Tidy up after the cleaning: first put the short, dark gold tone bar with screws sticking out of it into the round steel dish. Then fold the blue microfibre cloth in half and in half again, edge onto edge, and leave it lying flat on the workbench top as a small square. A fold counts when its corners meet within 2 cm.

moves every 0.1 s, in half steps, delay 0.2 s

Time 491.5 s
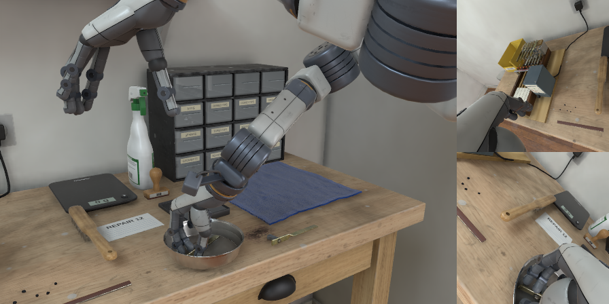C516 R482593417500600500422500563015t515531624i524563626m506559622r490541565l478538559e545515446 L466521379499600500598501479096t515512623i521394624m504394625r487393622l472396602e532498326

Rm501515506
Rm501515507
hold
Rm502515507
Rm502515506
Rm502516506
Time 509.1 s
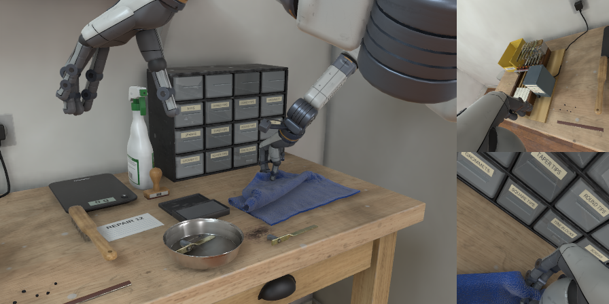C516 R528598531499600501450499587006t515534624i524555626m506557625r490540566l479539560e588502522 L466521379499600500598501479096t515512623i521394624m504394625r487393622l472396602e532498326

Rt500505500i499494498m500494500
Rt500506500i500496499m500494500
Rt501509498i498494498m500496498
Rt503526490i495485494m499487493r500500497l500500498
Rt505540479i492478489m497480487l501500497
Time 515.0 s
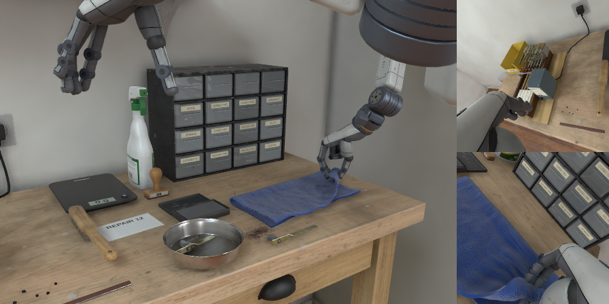C516 R568586510500600500420500560018t515531624i523565625m506564625r490541562l479540556e607483526 L466513379499600500598501479096t515512623i521394624m504394625r487393622l472396602e532492326

R500474500r500499503l500499503e496472499 L500474500e501466499
Rt500496500l500500502 L500490500
hold
Rr500500501
hold
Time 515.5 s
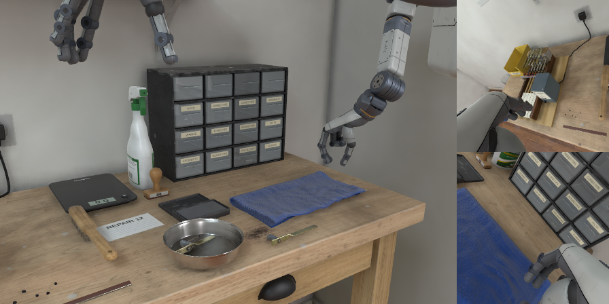C516 R568579510500600500420500560025t515527624i523567625m507567625r490540565l478539560e606474526 L466506379499600500598501479096t515512623i521394624m504394625r487393622l472396602e532482326

hold
R479502498500504500500t500505500i500496500m500495500
R455506497500510500500
R431510495500516500500i500496500m500495500
R412512493500520500500t500504500i500496500m500495500
R404514493500522500500i500496500m500495500
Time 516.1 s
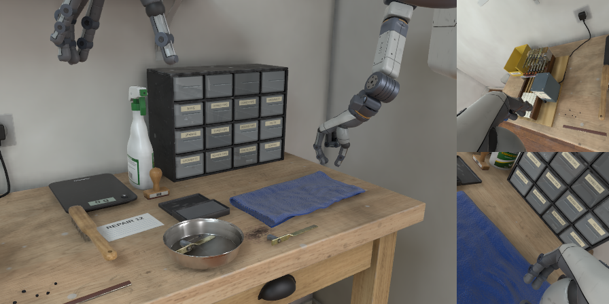C516 R563580509500600500422500563019t515530624i524564625m507564625r491540566l478539560e604476526 L466506379499600500598501479096t515512623i521394624m504394625r487393622l472396602e532483326

R408512492501522499500t500504500i500496500m500495500
R428510492501518499500t500504500i500495500m500495500
R451506495500512500500t500504500i500495500m500495500e459518487
R476502498t500504500i500495500m500495500
Rt500504500i500495500m500496500
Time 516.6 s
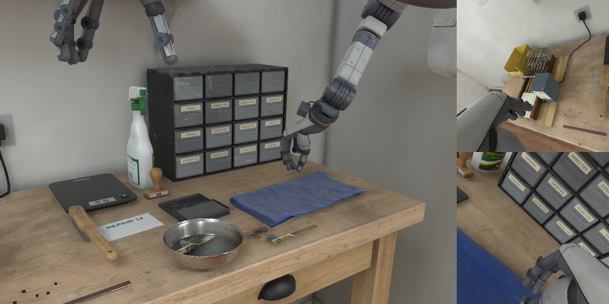C516 R540583508501600500436500577007t515535624i524558625m507556625r491540566l478539560e591487522 L466506379499600500598501479096t515512623i521394624m504394625r487393622l472396602e532483326

Rt500504500i500495500
Rt500504500
Rt501509497i499495498m499495498r500501499l501500499
Rt503523490i497489495m498488494r500500497l501500497
R499502499500504500500t502518492i498493496m499492495r500500498l500500498
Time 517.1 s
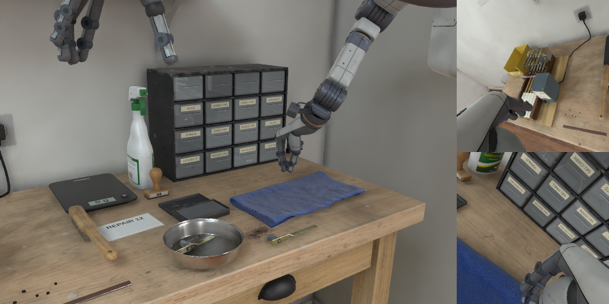C516 R537583507500600500437500578000t515540625i524551626m507551626r491540566l478539560e588488521 L466506379499600500598501479096t515512623i521394624m504394625r487393622l472396602e532482326

R497502494500510500500t501499498i500507500m501508499r499500500
R494502489500518500500t500477502i501523502m501525502r499500502l500500502
R489502483500524500500t499470502i501523501m500527502r500500502
R486502480500530500500i500520500m500522501
R485502479500534500500t500487500i499511499
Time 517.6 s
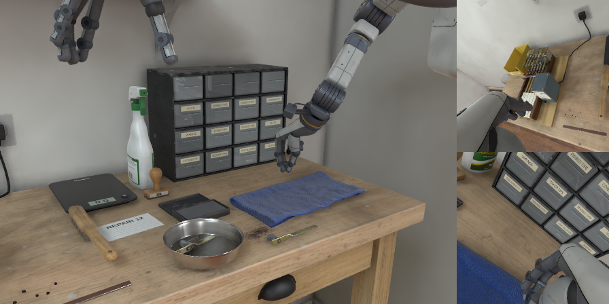C516 R536584506500600500443500583002t516540623i524558625m506558625r490540565l479539558e586490520 L466506379499600500598501479096t515512623i521394624m504394625r487393622l472396602e532482326

R486504477500534500500
R486504477500534500500
R486502477500536500500
R486502477501534499500
R486504477501534499500e468520470
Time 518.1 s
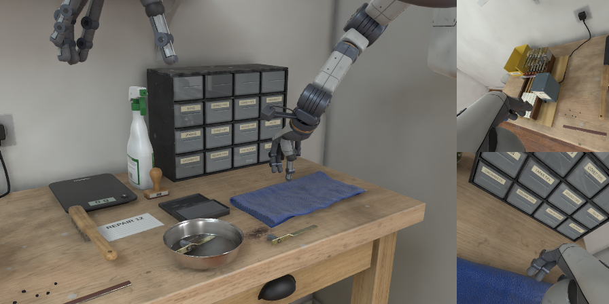C516 R533584501500600500468500595049t515515625i524579625m506580626r490540566l479539559e579497514 L466506379499600500598501479096t515512623i521394624m504394625r487393622l472396602e532482326

R485504476500534500500e468518470
R485502479500534500500
R483502477500536500500
R486504477499536499500
R488504476499534499500
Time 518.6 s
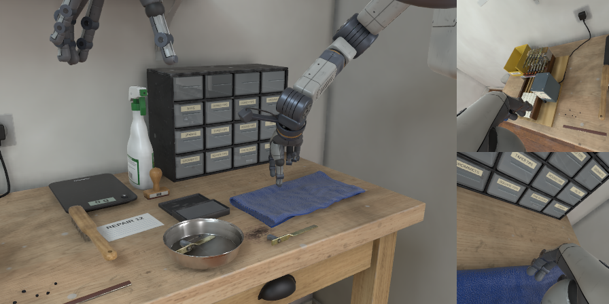C516 R528585494500600500504500600050t515515625i524579625m506580626r490540566l479539559e571503506 L466506379499600500598501479096t515512623i521394624m504394625r487393622l472396602e532483326

R486502477500534500500
R486502477500534500500
R486504477500534500500
R486504477500534500500
R485502479500534500500
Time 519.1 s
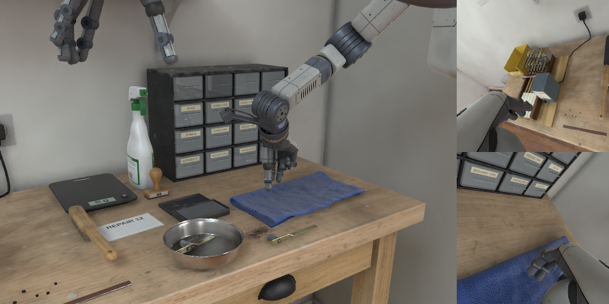C516 R525586488500600500534500594050t515515625i524579625m506580626r490540566l479539559e565508496 L466506379499600500598501479096t515512623i521394624m504394625r487393622l472396602e532483326

R483502477500534500500
R486502477500534500500
R488502479500532500500
R489502483500526500500
R493502487500518500500
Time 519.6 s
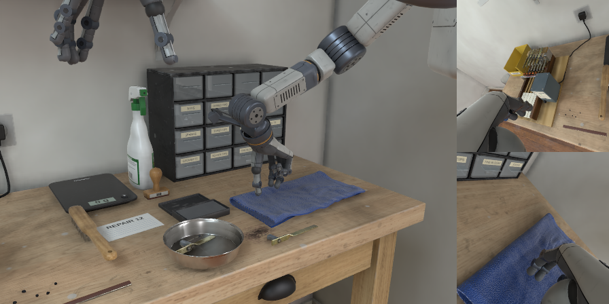C516 R521587481500600500565500576050t515515625i524579625m506580626r490540566l479539559e559510485 L466506379499600500598501479096t515512623i521394624m504394625r487393622l472396602e532483326

R496502493500510500500
R499500499
hold
hold
hold
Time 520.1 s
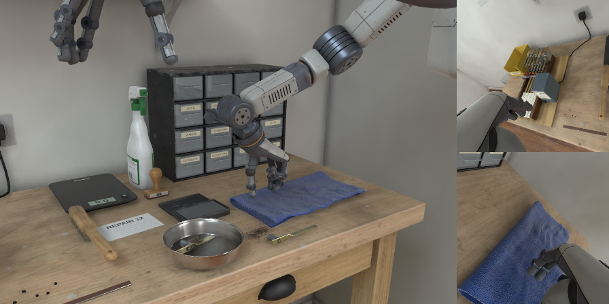C516 R519587478501600500576500566050t515515625i524579625m506580626r490540566l479539559e555509479 L466506379499600500598501479096t515512623i521394624m504394625r487393622l472396602e532483326

R501516504
R504530507
R504534504
R503534506
R500530503
R500524500
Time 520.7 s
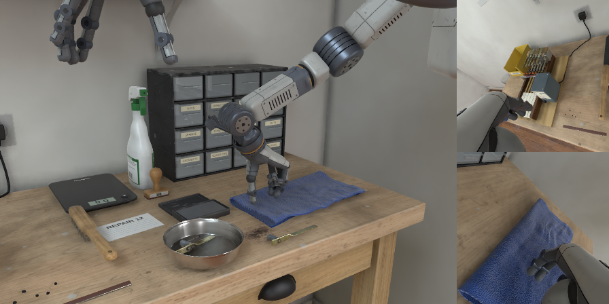C516 R519592479501600500575500566050t515515625i524579625m506580626r490540566l479539559e555510476 L466506379499600500598501479096t515512623i521394624m504394625r487393622l472396602e532483326

R500514500
hold
hold
hold
R501504501t500507500i500495500m500495500
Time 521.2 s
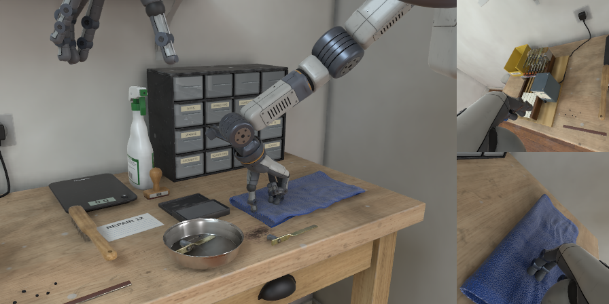C516 R520597480501600500575500566050t515515625i523579625m506580625r490540566l479539559e553510471 L466505379499600500598501479096t515512623i521394624m504394625r487393622l472396602e532483326

R506504503
R507504504m500495500
R506504503t500505500i500495500m500495500
R506504503500502500500t500505500i500495500m500495500
R507504504t500505500i500495500m500495500
R507504504t500506500i500495500m500495500
